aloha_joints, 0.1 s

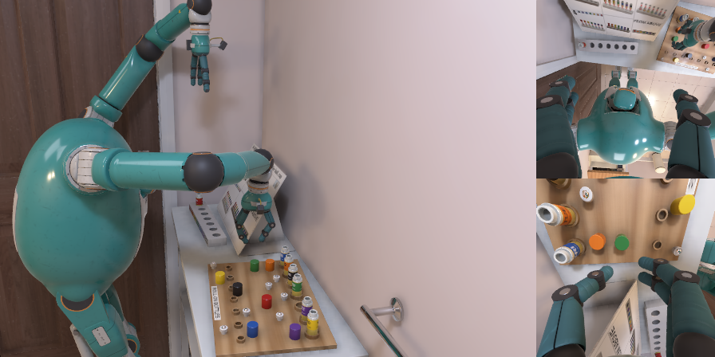R joints 89 72 -81 104 -80 81 58, 435 -259 110, -7 2 -100, -99 14 7, 33, tips 0 -26 146, 12 25 147, -12 25 147. L joints 148 37 -84 62 -42 114 -24, 340 -4 528, 0 0 -100, 0 -100 0, 126, tips 0 75 145, 12 -74 147, -12 -74 147. Torso joints 486. Base. Camera 29 -1487 723, 32 89 -32, 94 -33 3
[2.578, 0.640, -1.468, 1.077, -0.731, 1.985, -0.418, 1.00, 0.000, 0.075, 0.145, 0.012, -0.074, 0.147, -0.012, -0.074, 0.147, 1.546, 1.251, -1.420, 1.822, -1.390, 1.422, 1.013, 0.26, 0.000, -0.026, 0.146, 0.012, 0.025, 0.147, -0.012, 0.025, 0.147, 0.486, 0.000, 0.000, 0.000]

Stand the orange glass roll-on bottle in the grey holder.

[2.580, 0.639, -1.467, 1.076, -0.732, 1.986, -0.418, 1.00, 0.000, 0.075, 0.145, 0.012, -0.074, 0.147, -0.012, -0.074, 0.147, 1.529, 1.237, -1.422, 1.598, -1.375, 1.446, 0.819, 0.27, 0.000, -0.026, 0.146, 0.012, 0.026, 0.147, -0.012, 0.025, 0.147, 0.486, 0.000, 0.000, 0.000]
